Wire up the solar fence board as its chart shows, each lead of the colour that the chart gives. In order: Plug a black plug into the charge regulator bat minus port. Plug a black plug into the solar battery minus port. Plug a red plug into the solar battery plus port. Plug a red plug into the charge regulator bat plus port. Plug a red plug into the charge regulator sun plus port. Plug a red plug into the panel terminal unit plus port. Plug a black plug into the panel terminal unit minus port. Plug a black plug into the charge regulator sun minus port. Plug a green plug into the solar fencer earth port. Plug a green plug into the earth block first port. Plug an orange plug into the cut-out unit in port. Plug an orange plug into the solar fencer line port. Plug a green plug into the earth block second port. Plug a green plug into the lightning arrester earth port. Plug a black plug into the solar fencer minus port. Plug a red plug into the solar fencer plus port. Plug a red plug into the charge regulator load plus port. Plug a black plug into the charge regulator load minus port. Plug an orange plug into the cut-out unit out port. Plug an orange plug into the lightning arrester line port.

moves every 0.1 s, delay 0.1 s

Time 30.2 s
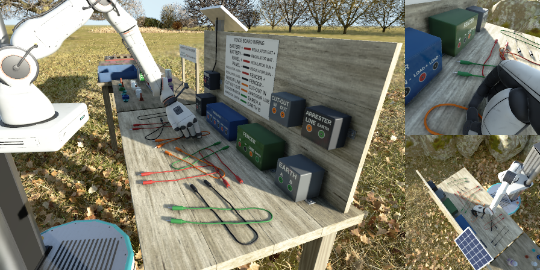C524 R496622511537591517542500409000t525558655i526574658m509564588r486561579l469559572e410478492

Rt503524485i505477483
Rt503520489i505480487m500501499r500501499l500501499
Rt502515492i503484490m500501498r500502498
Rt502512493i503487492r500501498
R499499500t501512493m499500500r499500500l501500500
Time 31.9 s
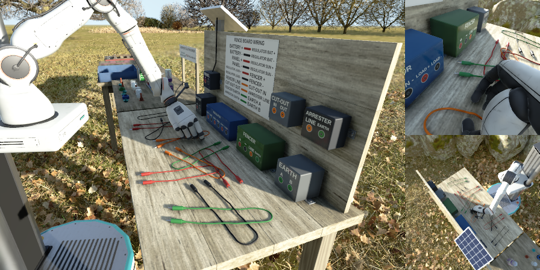C524 R496621511538591518542500409025t523535662i524601664m509561602r486558588l469556583e410478492

Rt501487502i497507501r500500503
Rt496491501r500500503
Rt495493501r500499502
Rt493495501i498505502
Rt493497501r500499501
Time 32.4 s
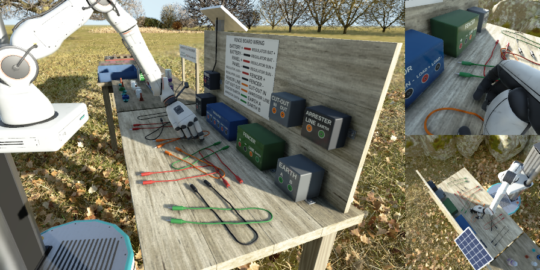C524 R496621511538591518542500409039t524523663i521606664m509562606r486558593l470556585e410478492

Rt494498501
Rt495499500
R497505498t495500499i499503501
R495505497t495501499i499502501
R493505495t496502499
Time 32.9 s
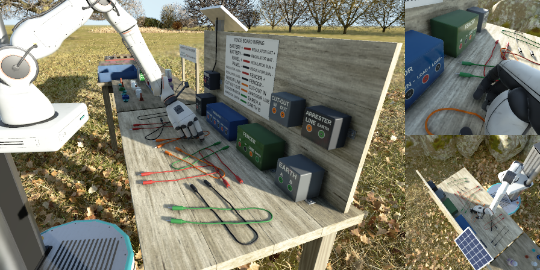C524 R496621512538591518542500409040t520524663i521608665m509562606r486557593l470556585e410478492

R491505494t497503499i499501501
R490505494
R490505494i499501501
R490505494t499500500i499501501
R491505495i499501501
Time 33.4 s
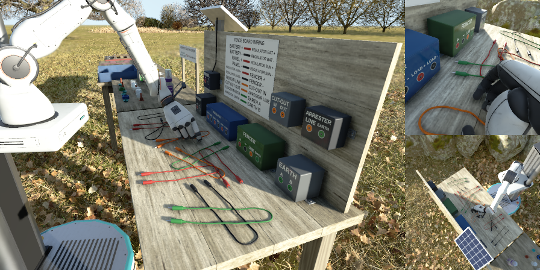C524 R493621510539591518543499410036t518528662i521607666m509562606r486557593l470556585e409477492

R493504496t500499500i499501501
R495501497t501499500
R497496497
R498490498t502500501i499501500
R499481499t502500502i500499499
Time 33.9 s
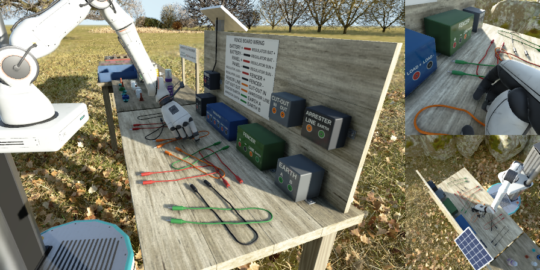C524 R491620509538591517542499409036t520527662i521608666m509562606r486557593l470556585e408476492

R499474499
R500477499
R500489499i500499500
hold
hold
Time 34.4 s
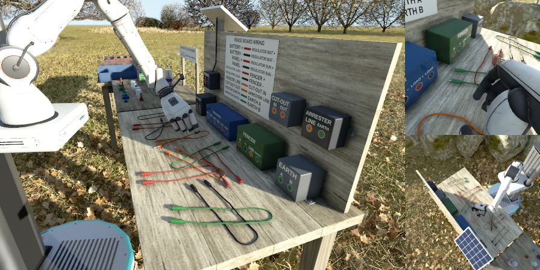C524 R491611509538591518542500409036t521527664i521606666m509562606r486557593l470556585e404469488

R499499499
R496497503500498500500t502505491i502495491
R491495510500494500500t503511491i503489491
R484492519500490500500t502511493i502489493
R477490528500485500500t501509498i501491498
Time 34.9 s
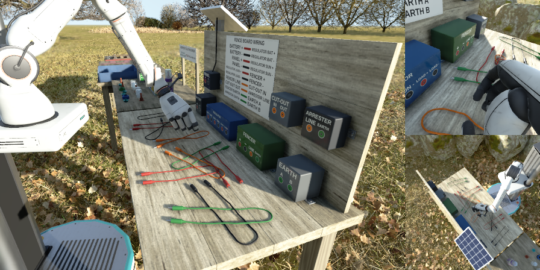C524 R489610512537591520548500412024t524535656i524598657m509562606r486557593l470556585e402468489

R473489534500482500500
R472491536501482500500i501495500
R472493537501482500500t500502500
R472496536501481500500t500502500i500497500
R473498537501481500500t500503500
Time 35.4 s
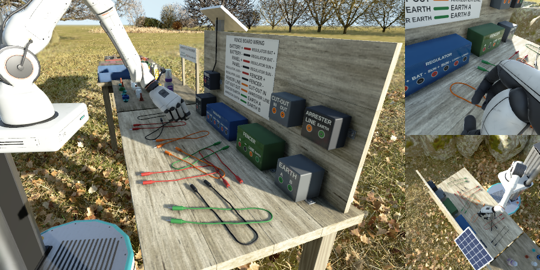C524 R474606533529591530574499433012t524542655i525589657m509562606r486557593l470556585e393463490

R474501537501482501500t500500499i500498499
R476504538501481501500t501505497i501493497m500500497r500500497l500500497
R477508539501481501500t501500500i500499500m499500500r500500501l501500500
R483512534501483500500t501505499i501496499m500500498r500500498l500500498
R491513524501487500500t499499502i499503502m500500502r500500502l500500501
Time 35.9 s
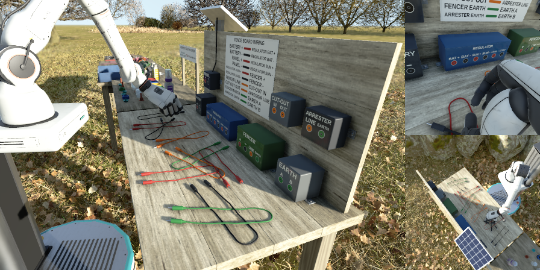C524 R461608555516591538592500462007t525545653i525585655m509562604r486557593l470555584e387463494

R497510513501492501500t499500501l500500501
R499504505i499503501
Rt500499500
hold
R500499499
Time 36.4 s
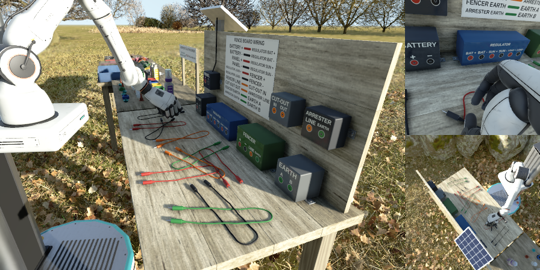C524 R459612560512591540596500471008t524546655i525588656m509562606r486557594l470555585e389466497

R501502505501502500500
R502507514500506500500
R501514520500509500500
R500519520500509499500
R500520514500507499500
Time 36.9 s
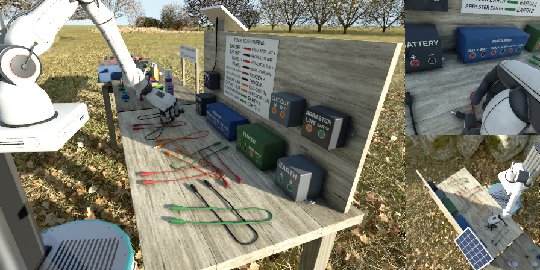C524 R460617567515591539593501462008t524545654i525588656m509562606r486557594l470555585e389471503

R500515506
R500510501
R500506499
R500503499
hold
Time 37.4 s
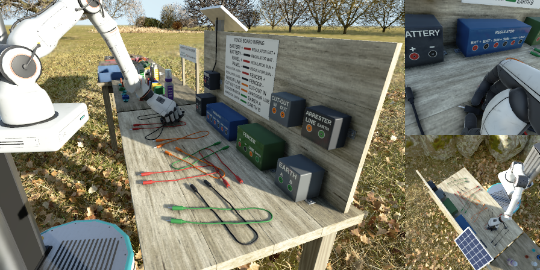C524 R461624570518591538591500458008t524545654i525588656m509562606r486557594l470555585e390478509

hold
Rt500505500i501495500
hold
hold
Rt500503500i500495500
hold
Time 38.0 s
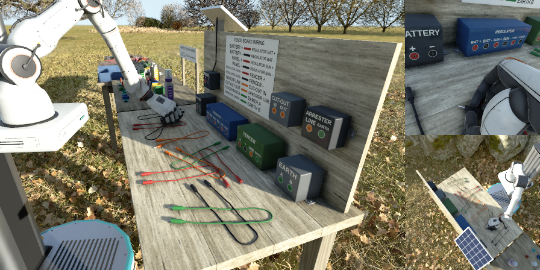C524 R461624570518591538591500458001t525550654i526583656m509562606r486557594l470555585e390479509

Ri500495500
Rt499498500i500499500
Rt500501499i501498499m500500499r500500499l500500499
Rt500503499i501497498m500500496r500500496l501500496
Rt501505498i501496497m500499495
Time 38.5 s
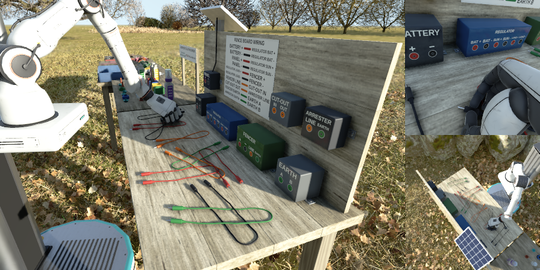C524 R461624569518591538591500458000t525550654i526579656m509561605r486557593l469555584e390479509

Rt500505498i500496498m500500495r500500496l501501496
Rt500505498i500495498m500500495r500500496l501501496
Rt500503499i500497499m500500495r500500496
Rt500501500i500499500m500500496r500501496l500501497
Rm500501496r500501497l500501497
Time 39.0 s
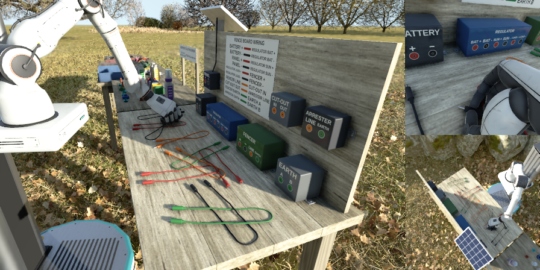C524 R461624569518591538591500458000t525551654i526579656m509561596r486557586l470557578e390479509

R499498499t501504499i501496499m500501498r499502498l500501499
R499497499t501509497i502492496r499502498l500501499
R500494500t501511495i502490494m500501498r499502498l500501498
R500490499m500501497r500501497
R501484497500504500500t501511495i501489495m500501497r500501497l500501498
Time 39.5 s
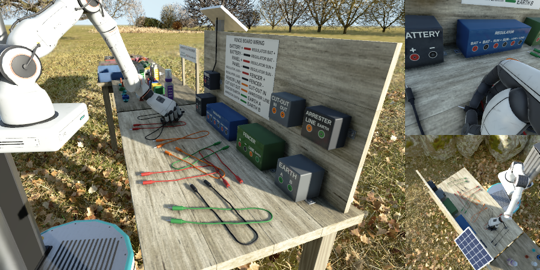C524 R461622570518591538591500458000t525552654i527578656m509563593r485559583l469559575e390478509

R504476495500510500500m500501497r500502497l500501498
R508474490500514501500t501513494i502488494
R514478483500516501500t502515493i503486493
R519484478500517501500t502518491i503484491
R522489476500518501500t503520490i504482489
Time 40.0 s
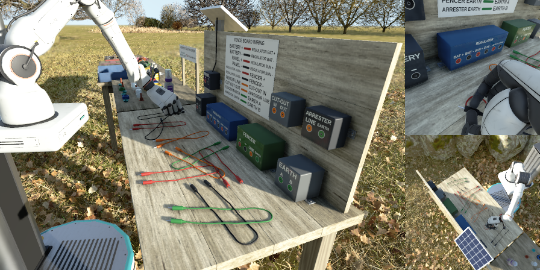C524 R466611564525591534579501439000t525552654i527578657m509564589r486561580l469560572e388472505

R523494475499518501500t503522488i502479486
R524498475499518501500t504524486i500477484
R525501476500518501500
R526504476500518500500i505477485
R526507479500518500500
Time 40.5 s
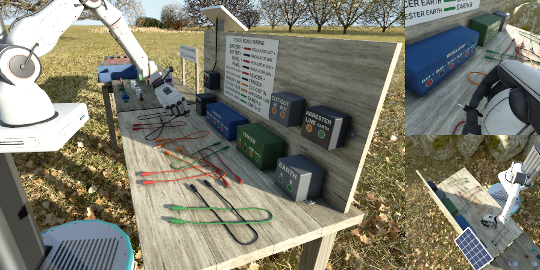C524 R479610550533591524555503416000t524553654i527578657m509564589r486561580l469560572e394475503

R526510482500518500500
R524511488500515500500
R519510494500512500500
R511506498500507500500
R504502499500503500500
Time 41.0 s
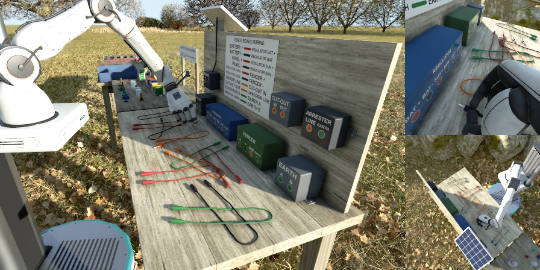C524 R491616543537592515529504404000t524553654i526578657m509564589r486561580l469560572e403486506

hold
Rt504521488i504481487m500500499r500501499l500500499
Rt504517491i503485491m500501497r499501497l500501498
R503499500500498501500t503512493i502489493
R510500502499496502500t503511494i502490494m500500499r500501499
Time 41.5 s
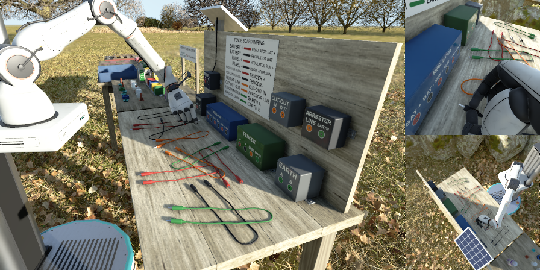C524 R492616543537592514528504404000t524553654i526578657m509565587r485562578l468560571e404488506

R514500503498494504500m500500501r500500501l501499501
R515500504498493504500
R516499504499494503500t503513494i502489494m500500502
R518500505l501500501
R517499505t503511494i501490494
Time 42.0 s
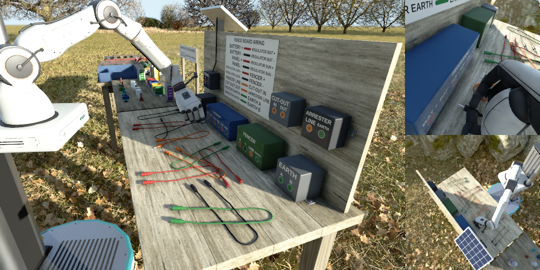C524 R500617545529595515538503407000t525553654i527578657m509565588r485562579l468560571e408492505

R512498505
R508498503t503514493i502487493
R506499501t502512494i502490494
R505499501i502490495
R504498501
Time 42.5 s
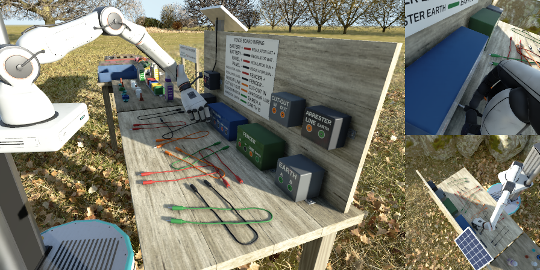C524 R506617547529595515538503407000t526552654i526578656m510565589r485562579l468560572e411497506

R503498500
hold
Rt503513494i502489494
Rt503515492i503486492
Rt503518490i503484490
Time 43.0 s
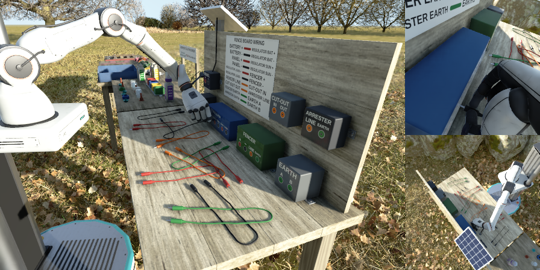C524 R507617548529594515538503407000t525552654i526578657m510565589r485562579l468560572e411498506

R500498500t504521488i504481488
R500496501501501500500t504523487i502478485
R500494502t505524486i502477485
R502497499500501500500
R503498500i505478485
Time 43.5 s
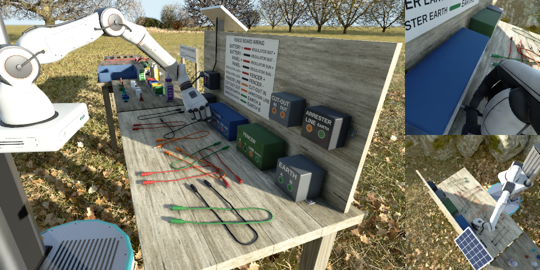C524 R507616548529594515537504407000t525553654i526578657m510565589r485562579l468560572e411498506

R505497501
R506497501
R506497501
R506497501
hold
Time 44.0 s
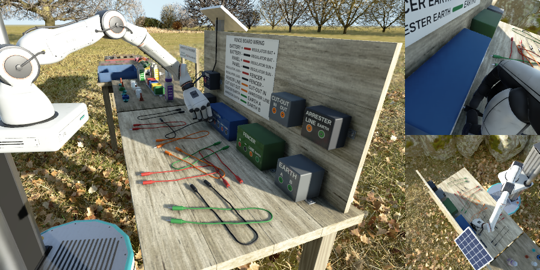C524 R509616549529595515537503407000t524553654i526578657m510565589r485562579l468560572e412500506

hold
R503498500
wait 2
R504498500
R506497501
R506495502
R505496502
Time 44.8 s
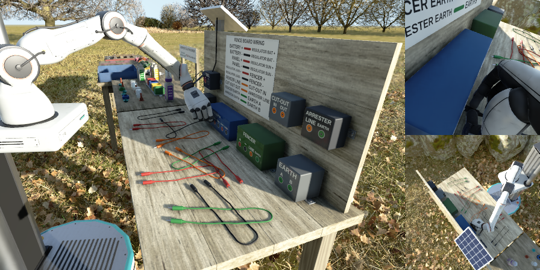C524 R510616549529594515537503407000t524553654i526578657m510565589r485562579l468560572e413501506

R506499500t504524486i505477484
R506500499
R506499500
R505498500
hold
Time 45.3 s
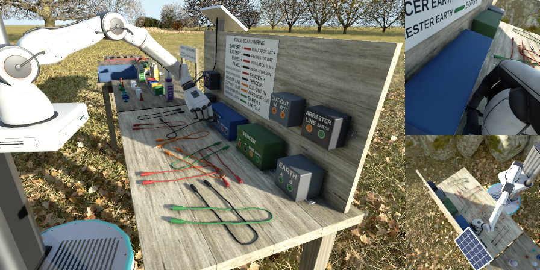C524 R510616549529594515536503407000t523553654i526578657m510565589r485562579l468560572e413502506

hold
R503499500
R501499500
R499499499
R497499498
R497499498
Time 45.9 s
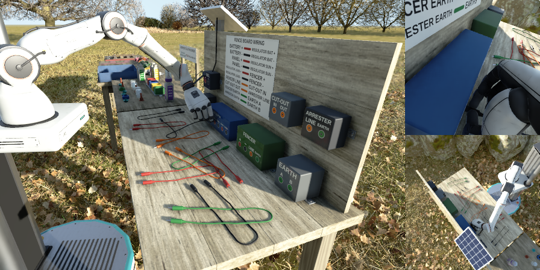C524 R510616549530594515536503407000t524553654i526578657m510565589r485562579l468560572e412501506

R497499498
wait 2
R500499499t502513494i502488493
R501499500t499500500i500499500l500500501
Rt500499500i500501500l500500501
Rt500498500i500502500l501500500
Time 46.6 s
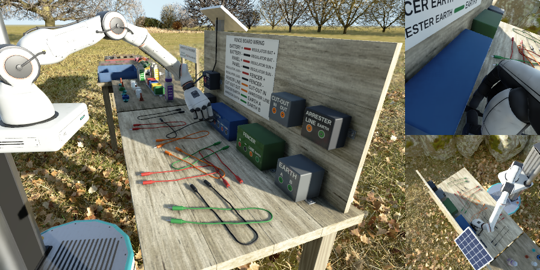C524 R510616549529594515536503407000t524553655i526578657m510565589r485562579l468560572e412501506

Rt501498500i500502500l501500500
Rt501497500i500503500
Rt501492500i499509499m500498506r500498505l501497503
Rm500499508l500498503
Rt500497500i499505500m499499508r500497510l501499506
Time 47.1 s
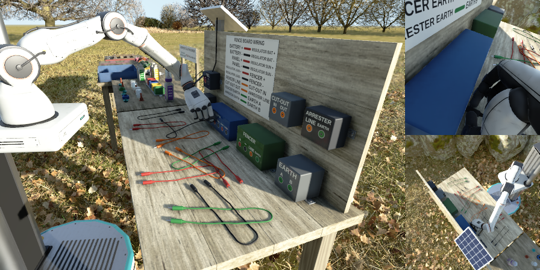C524 R510616549529594515536503407004t524548655i526583657m510564590r486561580l468559573e413501506

Rm499500508r500499506l501499504
Rm499499507r500500505l502497505
Rm500500503r500500503l501498505
Rm500500503r500500503l501499505
R498497498m500500503r500500503l501500503
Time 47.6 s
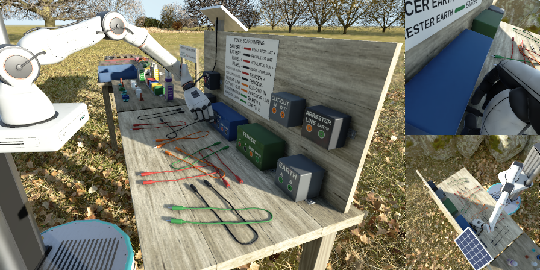C524 R510616549529594515536503407009t524545655i525589657m509562602r486559590l470555581e412501506

R494490497r500499502l500500502
R490482496500499500500
R487478496500492499500m500500501r500499501
R483480495500485499500
R480483496500483499500
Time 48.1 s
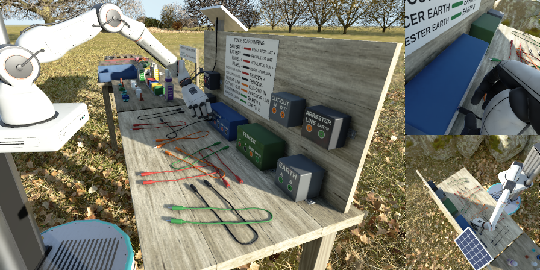C524 R507610549529594517541503409009t524545655i525589657m509562605r486558593l469555584e410492504

R478485498500482499500
R476489499500482499500
R475491499500482499500
R475493500501482500500
R475494501501482500500
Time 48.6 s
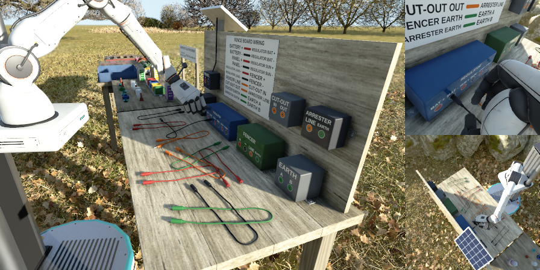C524 R495604548524593526570502428009t524545655i525589657m509562605r486557593l469555585e401474497

R475496501501482499500
R474497501501482499500
R475498501501482500500
R475499501501482500500
R476501501501482500500
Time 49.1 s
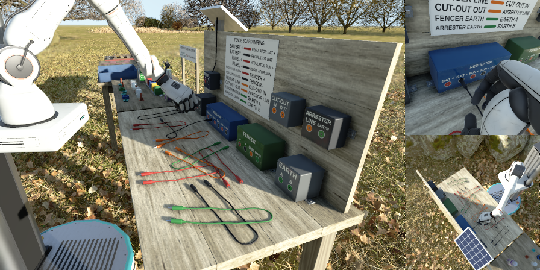C524 R481602551515593534590501457009t524545655i525589657m509562605r486557593l469555585e394464490

R478502502502483500500
R480502502502485500500
R481502502501486500500
R483503502501487500500
R484503502502487500500
